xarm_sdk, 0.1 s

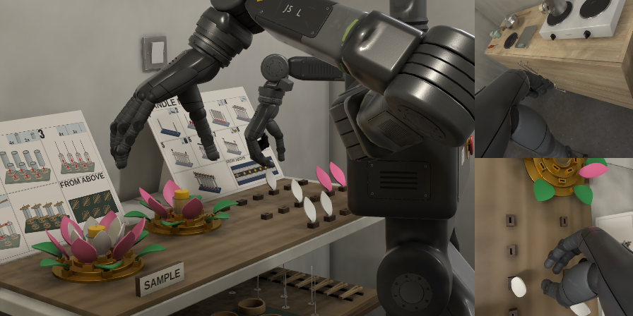R 383 -475 131, -36 -23 -90, 74 52 -43, 14, tips 15 32 124, 24 61 125, 6 62 126, -10 40 66, -21 39 60. L 242 423 317, 0 0 -100, -87 -50 0, 96, tips 15 12 123, 21 -106 124, 4 -106 125, -13 -107 122, -28 -104 102. Base. Camera -193 1332 504, 34 -92 -19, -94 -34 -3
right.set_servo_cartesian([382.6, -474.5, 130.9, -154.7, -0.6, 124.6])
right.set_gripper_position(126)
right.move_thumb(15.1, 32.2, 124.2)
right.move_index(23.5, 61.4, 125.1)
right.move_middle(6.3, 61.5, 125.6)
right.move_ring(-10.0, 40.1, 65.8)
right.move_little(-21.0, 39.0, 59.5)
left.set_servo_cartesian([241.9, 423.0, 316.9, -179.9, 0.0, -60.2])
left.set_gripper_position(850)
left.move_thumb(15.1, 12.0, 123.1)
left.move_index(21.1, -105.7, 124.2)
left.move_middle(4.0, -106.2, 125.3)
left.move_ring(-12.5, -106.9, 121.5)
left.move_little(-28.1, -104.4, 102.2)
base.move(0.0, 0.0, 0.0)

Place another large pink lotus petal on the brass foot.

right.set_servo_cartesian([367.5, -527.9, 130.5, -154.5, -0.2, 107.1])
right.set_gripper_position(124)
right.move_thumb(15.1, 31.9, 124.3)
right.move_index(23.5, 61.5, 125.0)
right.move_middle(6.3, 61.6, 125.6)
right.move_little(-20.6, 39.1, 59.6)
left.set_servo_cartesian([242.0, 422.9, 316.9, -179.9, 0.1, -60.2])
base.move(0.0, -0.2, 0.0)
